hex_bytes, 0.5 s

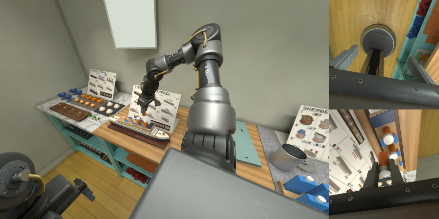R -132 413 572, -29 94 17, -49 0 -87, 24. L -228 363 51, 0 100 0, 45 0 89, 110. Base. Head -63 35. Camera 632, 0 58 81, 100 0 0

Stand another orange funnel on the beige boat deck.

4EC946B417A6807706DF88017FC7FF800800800000800800800800800
